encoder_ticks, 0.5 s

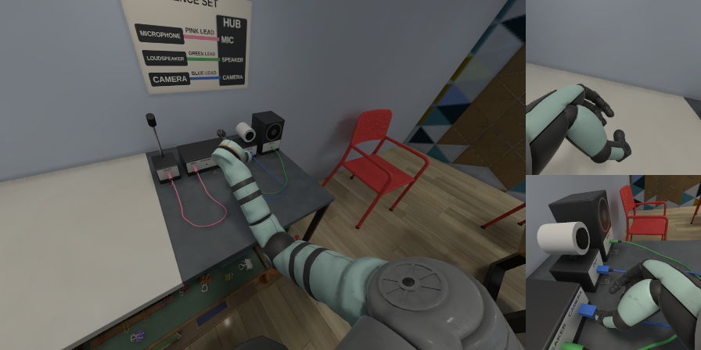R joints 50 7 8 89 1 -109 148, 671 -310 77, 77 2 -64, -13 -97 -19, 18, tips 12 18 104, 12 61 105, 6 36 62. L joints 5 52 30 127 88 -76 88, 476 357 171, 40 -71 -58, -87 -49 -1, 13, tips 14 -21 90, 14 -58 92, 5 -37 62. Torso joints 187. Base. Head -34 32. Camera 172 -48 492, 59 -47 -66, -55 -83 11
2614,2133,2134,3057,2064,813,3731,18,12,18,104,12,61,105,6,36,62,2109,2642,2391,3492,3049,1180,3053,13,14,-21,90,14,-58,92,5,-37,62,187,0,0,2048,1663,2412

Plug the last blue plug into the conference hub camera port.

2474,2195,2223,3429,2383,712,3515,18,12,17,104,12,61,105,5,36,62,2110,2643,2391,3491,3049,1179,3054,14,14,-21,90,14,-58,92,5,-37,62,186,0,0,2048,1665,2411
